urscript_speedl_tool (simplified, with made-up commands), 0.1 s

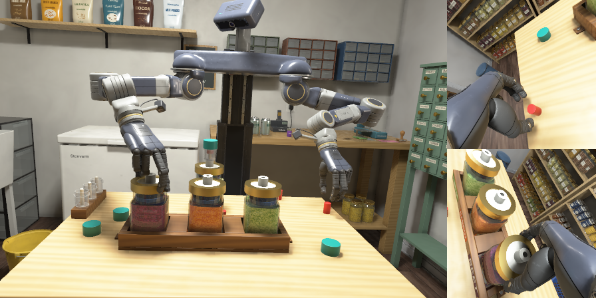R -162 222 687, -1 100 0, 73 0 -69, 87, tips 16 -4 124, 24 100 126, 6 97 125, -10 40 66, -21 39 60. L 344 303 900, -1 100 0, -29 -1 96, 40, tips 15 -19 124, 23 -74 126, 6 -75 125, -10 -40 66, -21 -39 59. Base. Camera 1187, 1 19 98, 100 -5 0

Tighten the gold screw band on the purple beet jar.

right: speedl(in_tool([0.000, 0.000, 0.000, 0.00, 0.00, 0.00]), a=5)
right: rq_move(50)
right: set_thumb([0.002, 0.120, 0.007])
right: set_index([0.001, -0.048, 0.016])
right: set_middle([0.000, -0.012, -0.001])
right: set_ring([0.000, 0.000, 0.000])
right: set_little([0.000, 0.000, 0.000])
left: speedl(in_tool([0.000, 0.000, 0.000, 0.00, 0.00, 0.00]), a=5)
left: rq_move(147)
left: set_thumb([0.000, 0.000, 0.000])
left: set_index([0.000, 0.000, 0.000])
left: set_middle([0.000, 0.000, 0.000])
left: set_ring([0.000, 0.000, 0.000])
left: set_little([0.000, 0.000, 0.000])
set_base([0.000, 0.000, 0.00])
